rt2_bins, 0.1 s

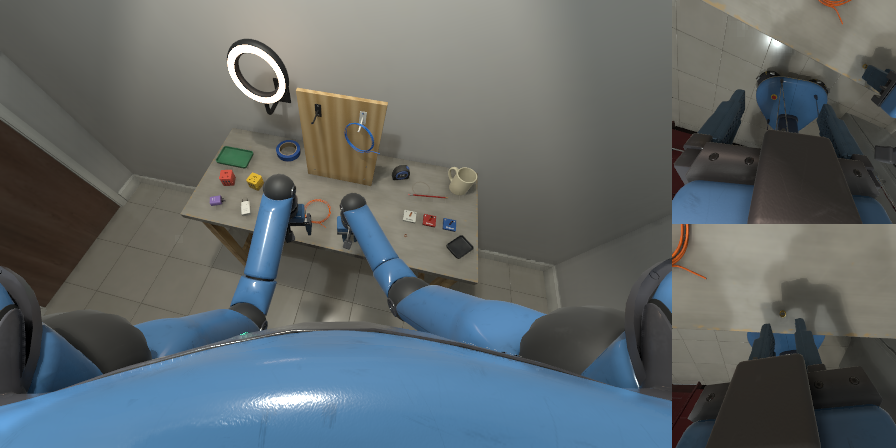R 503 -55 59, 0 -1 -100, 0 -100 1, 29. L 470 134 190, 0 0 -100, 0 -100 0, 94. Base. Camera 95 0 938, 47 0 -88, -1 -100 0

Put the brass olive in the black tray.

0 128 128 128 128 128 128 177 128 128 128 128 128 128 0 128 128 128
